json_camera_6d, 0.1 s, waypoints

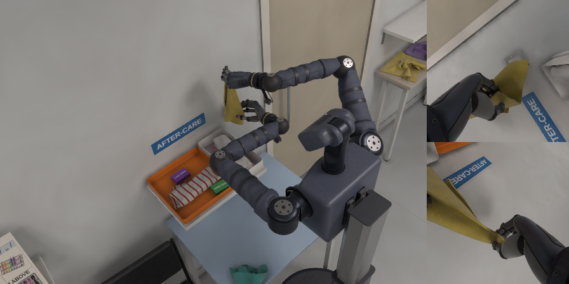R 67 -289 1665, -34 -58 74, -91 40 -10, 0, tips 16 42 122, 21 57 125, 4 55 125, -13 52 121, -27 54 110. L 118 -127 1783, -96 3 29, -18 72 -67, 16, tips 15 -34 123, 21 -63 125, 4 -66 125, -13 -65 121, -27 -67 109. Base. Camera 1763, -13 -69 -71
{"right": {"position": [0.067, -0.289, 1.665], "rotation": [0.242, 0.710, 0.661, -0.909, 0.405, -0.101], "gripper": 0.000, "thumb": [0.016, 0.042, 0.122], "index": [0.021, 0.057, 0.125], "middle": [0.004, 0.055, 0.125], "ring": [-0.013, 0.052, 0.121], "little": [-0.027, 0.054, 0.110]}, "left": {"position": [0.118, -0.127, 1.783], "rotation": [0.229, 0.692, 0.684, -0.184, 0.721, -0.668], "gripper": 0.016, "thumb": [0.015, -0.034, 0.123], "index": [0.021, -0.063, 0.125], "middle": [0.004, -0.066, 0.125], "ring": [-0.013, -0.065, 0.121], "little": [-0.027, -0.067, 0.109]}, "base": [0.000, 0.000, 0.000]}

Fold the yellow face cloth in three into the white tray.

{"right": {"position": [0.067, -0.289, 1.665], "rotation": [0.242, 0.716, 0.655, -0.911, 0.400, -0.101], "gripper": 0.000, "thumb": [0.016, 0.048, 0.121], "index": [0.021, 0.053, 0.123], "middle": [0.004, 0.054, 0.124], "ring": [-0.013, 0.053, 0.121], "little": [-0.027, 0.054, 0.110]}, "left": {"position": [0.118, -0.126, 1.783], "rotation": [0.234, 0.694, 0.681, -0.194, 0.720, -0.666], "gripper": 0.016, "thumb": [0.015, -0.032, 0.124], "index": [0.021, -0.062, 0.125], "middle": [0.004, -0.063, 0.125], "ring": [-0.013, -0.061, 0.121], "little": [-0.028, -0.063, 0.109]}, "base": [-0.001, 0.000, 0.000]}
